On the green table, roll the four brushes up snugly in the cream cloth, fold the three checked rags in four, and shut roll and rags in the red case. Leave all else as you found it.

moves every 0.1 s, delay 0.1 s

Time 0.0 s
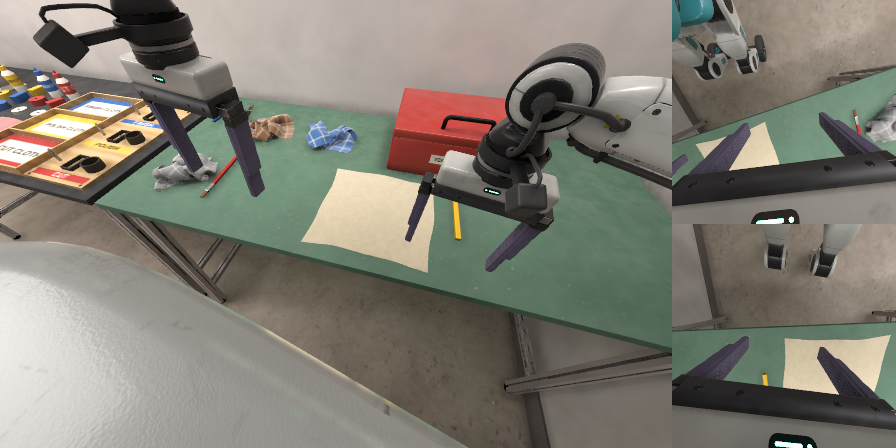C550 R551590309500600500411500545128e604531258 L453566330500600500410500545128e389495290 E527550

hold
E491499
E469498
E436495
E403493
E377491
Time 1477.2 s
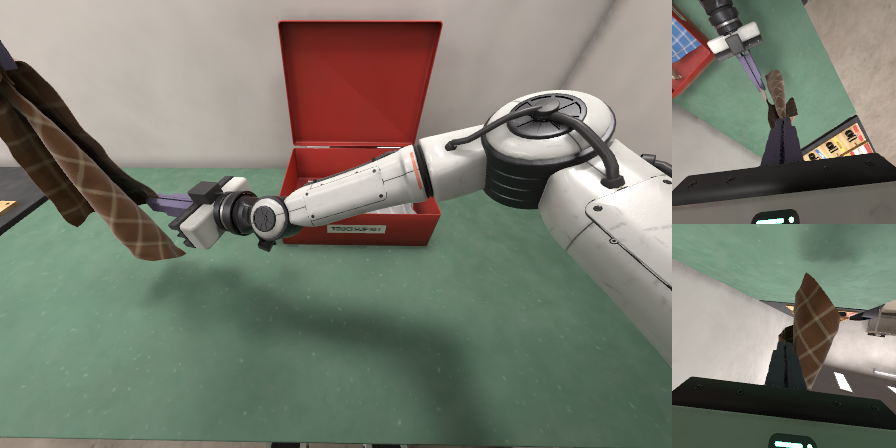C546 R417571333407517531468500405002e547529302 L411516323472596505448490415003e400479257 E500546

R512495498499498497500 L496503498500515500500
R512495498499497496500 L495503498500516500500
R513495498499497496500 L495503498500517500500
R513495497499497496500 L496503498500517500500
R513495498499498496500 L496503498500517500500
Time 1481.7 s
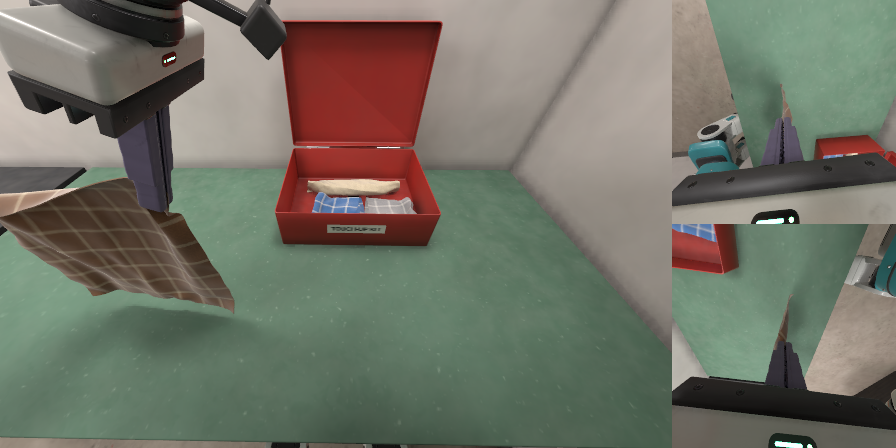C546 R448545302461592501497500400002e548485282 L385549304522597504493497600003e365522237 E500546

R500497493500500494500e488500496 L496506496498507501500e501496499
R500497493500500495500 L496506496498506501500e501496499
R500498496500500497500 L497504497499504501500
hold
hold
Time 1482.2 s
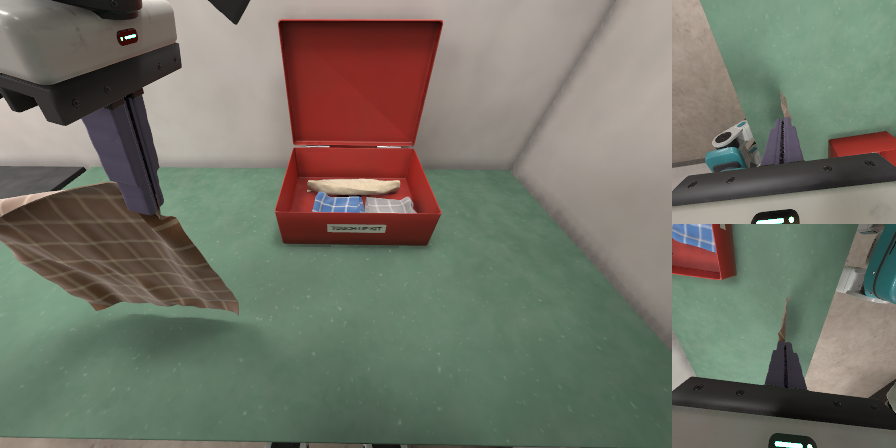C546 R448544299469595501496500400002e542485280 L383551302521598499504500600003e366520236 E500546

hold
hold
hold
hold
hold
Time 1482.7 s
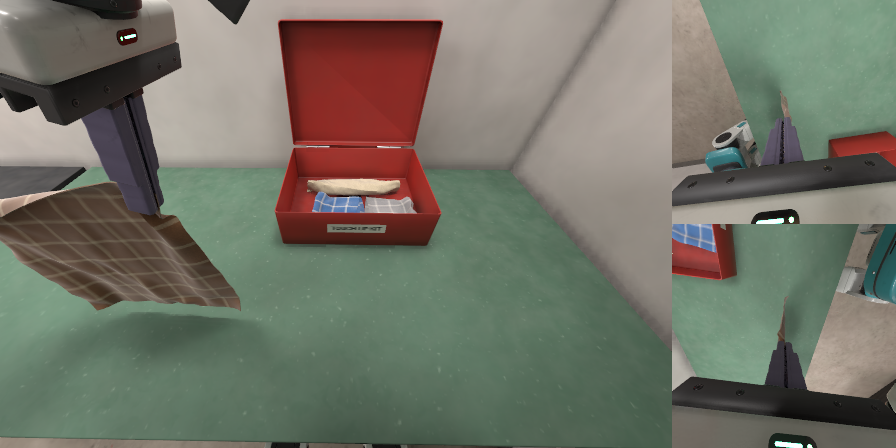C546 R448544299469595501496500400002e542485280 L383551302521598499504500600003e365520236 E500546

hold
hold
hold
hold
hold
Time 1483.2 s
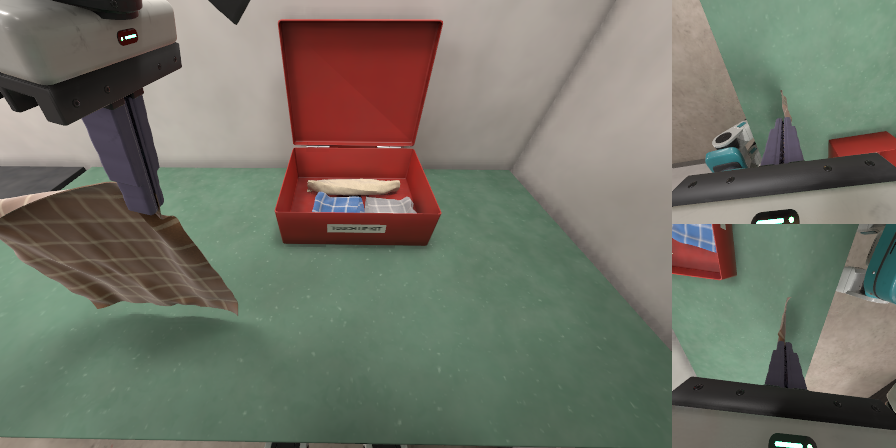C546 R448544299469595501496500400002e542485280 L383551302521598499504500600003e365520236 E500546

hold
hold
hold
hold
R499504500 L498503501
R497508501 L497505501
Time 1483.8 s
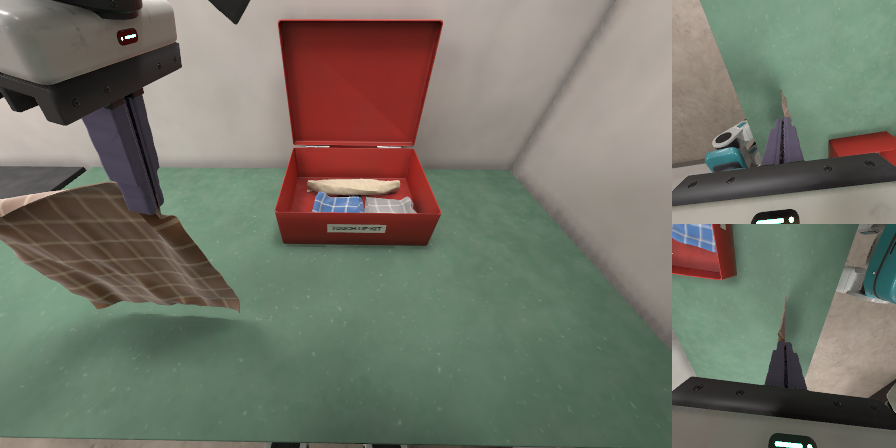C546 R448544300469595501496500400002e542485280 L383551302521598499504500600003e365520236 E500546

R496509501 L496507501
R496509500 L496507500
R497509500 L496506500e498508502
R497508501 L496506501
R497508501 L496506501
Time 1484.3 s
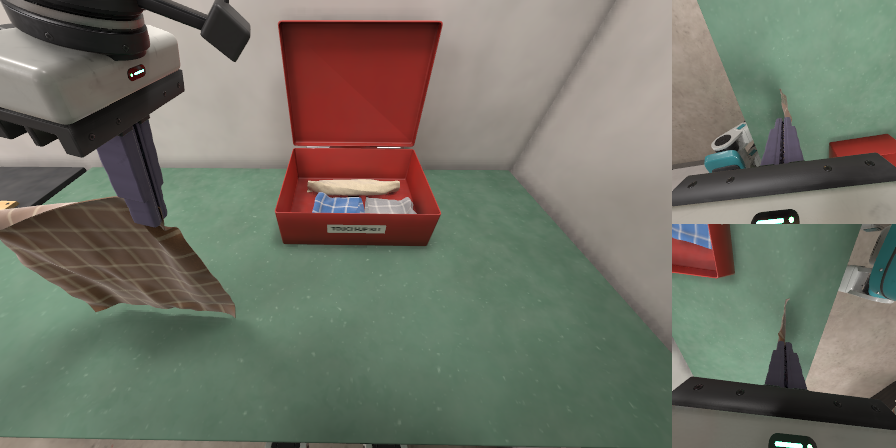C546 R446549300469595501496500400002e540487281 L381555303521598499504500600003e365523236 E500546

R497508502 L496506502
R498507505501501500500 L497505505
R500506510 L499505509
R501505512 L501505512
R501504512501499500500 L501505512501500500500
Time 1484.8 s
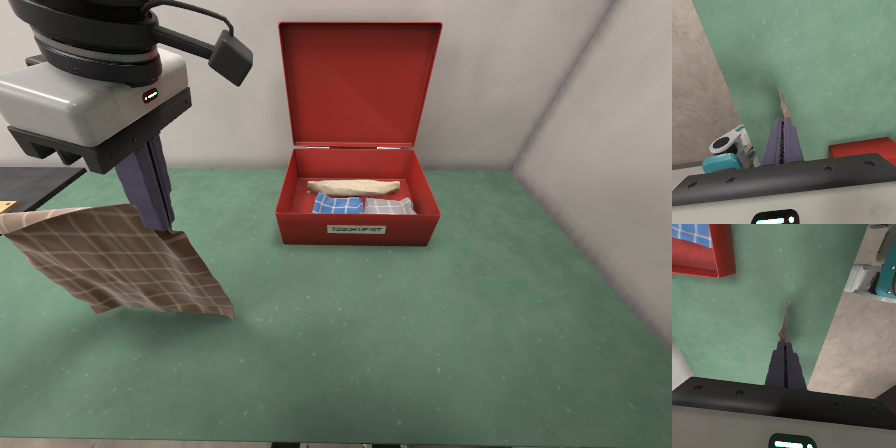C546 R446553303469595502495501400002e539489283 L380558306521598499504500600003e365524237 E500546

R500505511 L501505512
R500505511501500500500 L500505511501500500500
R501505512 L500505512
R501504512 L501504512501500500500
R501505512501500500500 L501504511
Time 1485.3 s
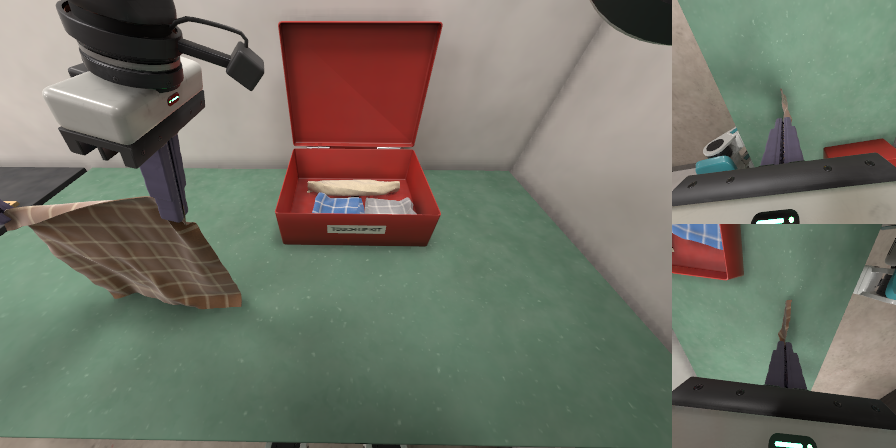C546 R446556309469595503496502400002e539492285 L380561312521598500504499600003e366521241 E500546

R500505512e499510505 L500505511501500500500
R500504512501500500500 L500505512501500500500
R501505512 L500505512502500500500
R501505512501500500500 L501504511
R501505511 L500505512
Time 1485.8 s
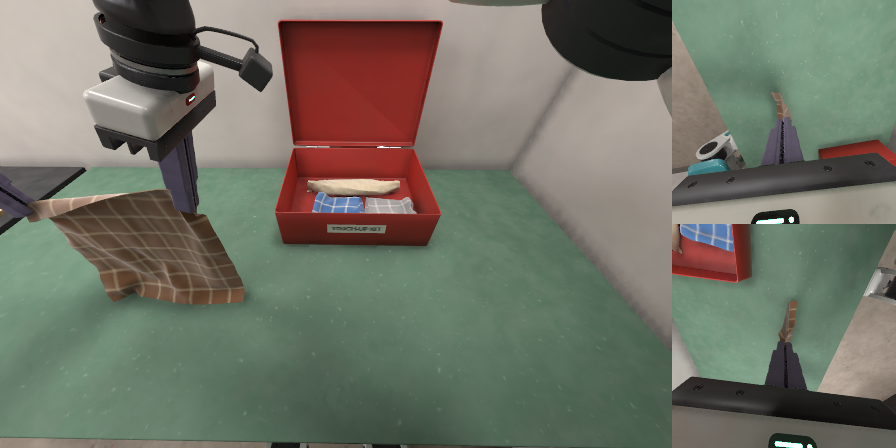C546 R446558316469595504496503400002e538496287 L381563318521598502504497600003e367519245 E500546

R500507512502500500500 L500508512
R500510513 L501510513501500500500
R500511513501500500500 L501511512
R501511513502500500500 L501511513502500500500
R501511512 L500511513
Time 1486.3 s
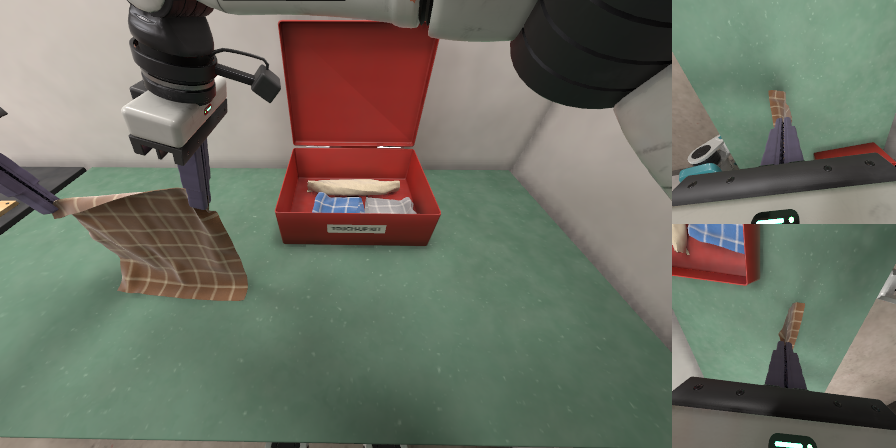C546 R446563323470595506496505400002e536500289 L381568325521598503504496600003e369518249 E500546

R501511512 L500510512
R500511513502500500500 L501511513501500500500e504496508
R500511513e499511505 L501511513
R501510513502500500500e499513506 L500510513502500500500
R501511513e500510503 L500511512
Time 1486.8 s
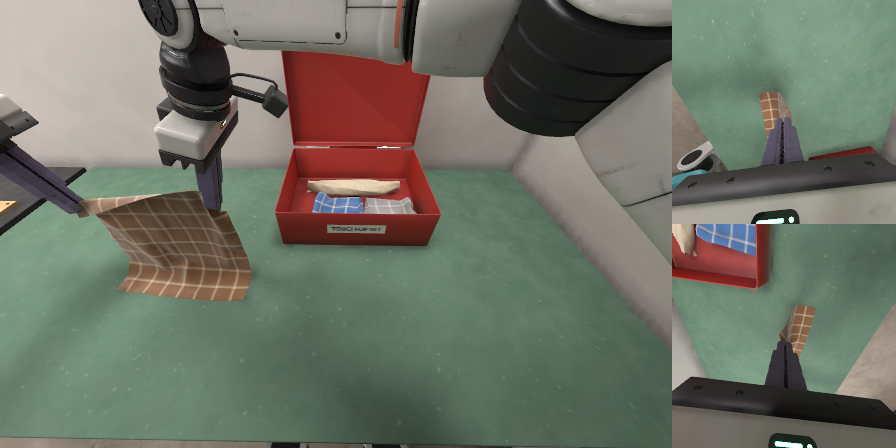C546 R447569330470595509496508400002e535505292 L381574332521598505504494600003e371517254 E500546

R500512511501500500500 L500512511e502507508
R500513510502500500500 L501513510501500501500
R500514509 L500515509
R501514509 L500514509502500500500
R501514509501500500500 L500514509
